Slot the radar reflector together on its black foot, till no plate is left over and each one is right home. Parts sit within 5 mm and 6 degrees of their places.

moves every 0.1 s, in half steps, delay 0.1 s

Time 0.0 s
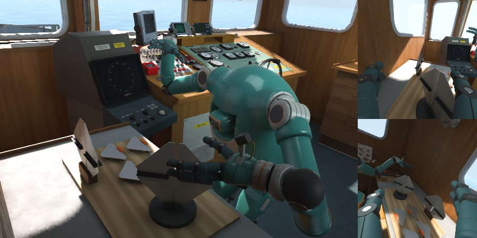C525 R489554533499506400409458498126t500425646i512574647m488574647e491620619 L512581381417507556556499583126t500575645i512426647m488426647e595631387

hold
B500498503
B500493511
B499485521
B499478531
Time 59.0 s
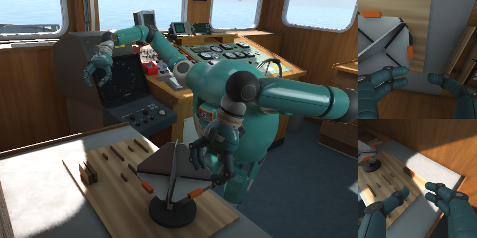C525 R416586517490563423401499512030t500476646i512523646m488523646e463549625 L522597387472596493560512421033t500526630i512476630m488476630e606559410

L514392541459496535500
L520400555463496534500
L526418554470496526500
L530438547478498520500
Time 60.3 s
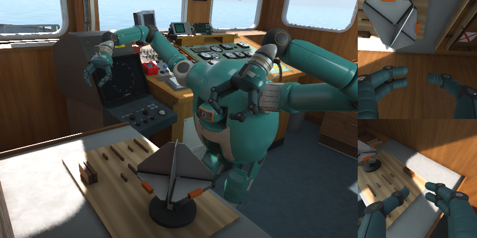C525 R416586517490563423401499513031t500475646i512523646m488523646e463549625 L530566402444571457561501421034t500526630i512475630m488475630e631555421

Rt500474500i500526500m500526500 Lt500526515i500478514m500478514
Rt500474500i500528500m500528500 Lt500526512i500472510m500472510
Rt500471500i500527500m500527500 Lt500530506i500475504m500475504
Rt500475499i500521500m500521500 Lt500524502i500475501m500475501
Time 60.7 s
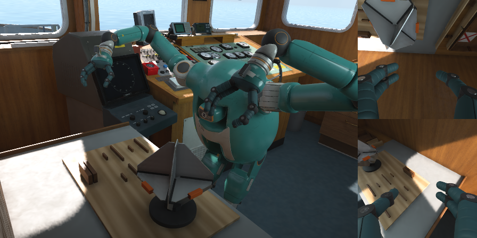C525 R416586517490563423401499513083t500449646i512549647m488549647e463549625 L530566402444571457561501421081t500550644i512452645m488452646e631555421

Rt500484499i500513500m500513500
Ri500509499m500509499 Li500491500m500491500
Rt500498500 Lt500503500i500497500m500497500
hold
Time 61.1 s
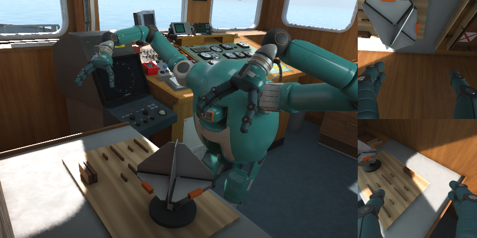C525 R416586517490563423401499513126t500426645i512571647m488571647e463549625 L530566402444571457561501421126t500573646i512427646m488427646e631555421

Ri500501500
hold
hold
hold
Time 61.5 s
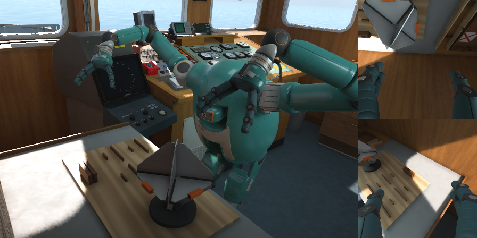C525 R416586517490563423401499513126t500425646i512574646m488574646e463549625 L530566402444571457561501421126t500575646i512426646m488426647e631555421

hold
hold
hold
hold
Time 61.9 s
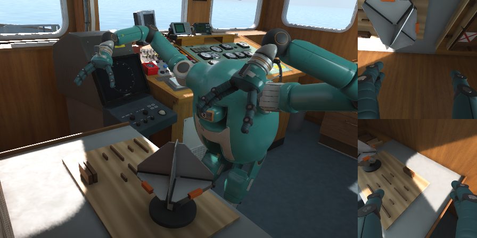C525 R416586517490563423401499513126t500425646i512574647m488574646e463549625 L530566402444571457561501421126t500575646i512426646m488426647e631555421

done
